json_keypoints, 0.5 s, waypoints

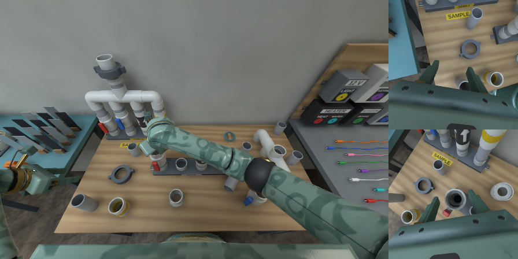R 445 164 922, 37 37 -85, 71 -71 0, 69. L 337 472 888, 45 -21 -87, -42 -91 0, 66. Base. Head 0 50. Camera 134 0 1396, 64 0 -77, 0 -100 0
{"right": {"points": [400.7, 119.6, 1024.4, 413.5, 195.4, 922.1, 476.3, 132.8, 922.1]}, "left": {"points": [282.7, 497.0, 992.2, 318.7, 432.7, 888.1, 354.9, 511.1, 888.0]}, "base": [0.0, 0.0, 0.000], "head": [-0.002, 0.873]}

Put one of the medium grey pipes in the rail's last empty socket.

{"right": {"points": [400.6, 119.8, 1085.1, 413.4, 195.6, 982.9, 476.2, 133.1, 982.8]}, "left": {"points": [281.8, 497.5, 1053.1, 318.6, 433.4, 949.2, 354.6, 511.9, 949.3]}, "base": [0.0, 0.1, 0.000]}
